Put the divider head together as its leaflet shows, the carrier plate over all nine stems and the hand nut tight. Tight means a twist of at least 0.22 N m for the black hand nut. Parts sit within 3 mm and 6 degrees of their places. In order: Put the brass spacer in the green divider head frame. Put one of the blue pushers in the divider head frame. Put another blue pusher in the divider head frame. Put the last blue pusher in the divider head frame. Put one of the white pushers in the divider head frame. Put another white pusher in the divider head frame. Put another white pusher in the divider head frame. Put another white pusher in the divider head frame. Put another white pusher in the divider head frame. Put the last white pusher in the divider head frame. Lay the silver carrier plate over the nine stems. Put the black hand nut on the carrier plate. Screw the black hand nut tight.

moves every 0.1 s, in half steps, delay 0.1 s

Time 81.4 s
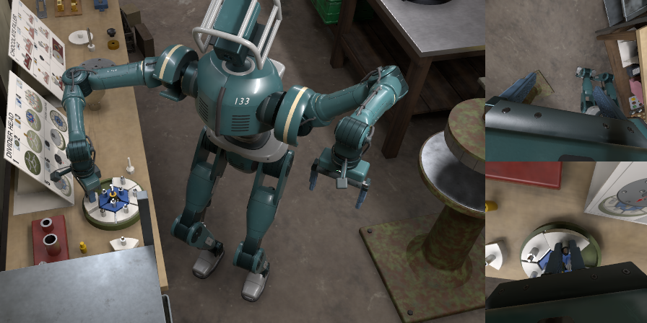C547 R390843521500600500439500579015e375783594 L567755460500600499410500544110e602717525

hold
hold
hold
R500500500500500500518
hold
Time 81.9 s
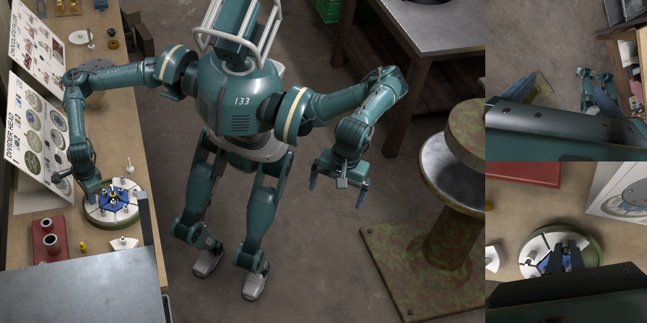C547 R390844521500600500439500579015e375784594 L567755460500600499410500544110e602717525

hold
hold
R500484500
R500458500
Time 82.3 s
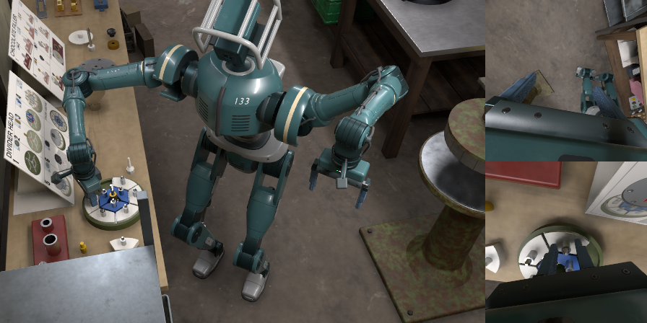C547 R390844521500600500439500579033e375783594 L567755460500600499410500544110e602717525

R505430494500504500500
R515412483500510500500
R535412459500516500500e504472449
R556434433500520500500e512478419
